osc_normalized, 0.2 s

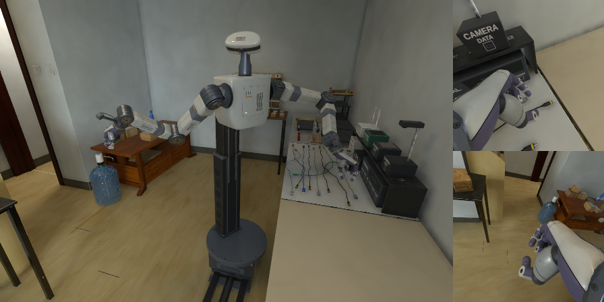R -191 -692 288, 5 -33 -94, -99 -13 0, 11, tips 17 28 106, 17 66 108, 7 43 74, -10 40 66, -21 39 59. L 553 289 127, 24 -36 -90, -82 -57 0, 18, tips 15 -23 124, 15 -70 126, 6 -43 74, -10 -40 66, -21 -39 60. Base. Camera 1029 -828 719, -75 54 -39, 59 81 -1

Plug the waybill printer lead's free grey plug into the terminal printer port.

[0.000, 0.000, 0.000, 0.000, 0.000, 0.000, 0.76, 0.000, 0.000, 0.000, 0.000, 0.000, 0.000, 0.000, 0.000, 0.000, 0.000, 0.000, 0.000, 0.000, 0.000, 0.000, 0.020, 0.206, -0.202, -0.048, -0.042, 0.081, 0.62, 0.000, 0.000, 0.000, 0.000, 0.000, 0.000, 0.000, 0.000, 0.000, 0.000, 0.000, 0.000, 0.000, 0.000, 0.000, 0.000, 0.000, 0.000]
